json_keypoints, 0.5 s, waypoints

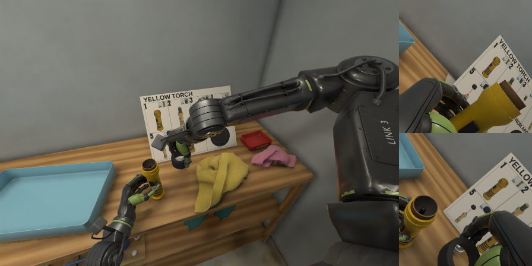R 442 -108 185, 1 0 -100, 97 26 1, 50, tips 15 13 124, 24 79 125, 7 78 125, -10 42 56, -22 42 51. L 459 -7 92, 36 -93 0, -93 -36 0, 39, tips 15 -22 124, 21 -76 125, 4 -76 125, -12 -76 122, -28 -73 109. Base. Head -22 38. Camera 100 -34 553, 73 -29 -62, -37 -93 0
{"right": {"points": [441.2, -108.0, 305.5, 408.0, -116.9, 185.2, 476.1, -99.0, 185.7], "thumb": [15.0, 13.0, 124.4], "index": [24.0, 78.9, 125.2], "middle": [6.5, 78.0, 124.8], "ring": [-10.3, 42.1, 56.2], "little": [-21.8, 41.6, 51.4]}, "left": {"points": [416.3, 104.7, 92.9, 431.4, -18.0, 92.4, 486.9, 3.2, 92.3], "thumb": [15.4, -22.0, 124.4], "index": [20.9, -76.2, 125.3], "middle": [4.1, -76.5, 125.4], "ring": [-12.5, -76.3, 121.5], "little": [-28.1, -72.6, 109.3]}, "base": [0.0, 0.0, 0.000], "head": [-0.384, 0.665]}

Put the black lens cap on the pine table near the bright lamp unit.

{"right": {"points": [441.1, -110.9, 216.9, 414.7, -109.5, 96.6, 470.1, -113.3, 97.2], "thumb": [17.4, 37.0, 120.4], "index": [22.6, 65.6, 123.2], "middle": [6.3, 65.8, 122.0], "ring": [-10.5, 42.3, 55.9], "little": [-21.4, 41.6, 51.4]}, "left": {"points": [417.1, 105.1, 92.6, 425.1, -20.3, 92.7, 494.8, 6.4, 92.4], "thumb": [15.3, -11.0, 124.4], "index": [20.9, -81.4, 125.4], "middle": [4.1, -81.4, 125.5], "ring": [-12.5, -82.1, 121.7], "little": [-27.9, -84.2, 109.4]}, "base": [0.0, -0.2, 0.000]}
